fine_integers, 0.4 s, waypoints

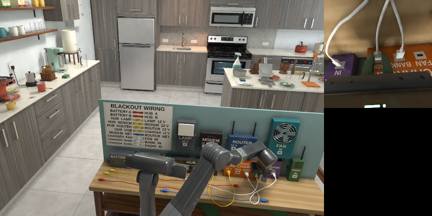R 570 -525 51, 50 0 -86, 0 100 0, 16. Base. Camera -670 -94 983, 91 11 -40, 12 -99 2
56998,-52540,5075,-3,26134,60,1585,0,0,0

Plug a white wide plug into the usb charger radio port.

57117,-52527,5037,3,26178,33,3085,13,-8,2
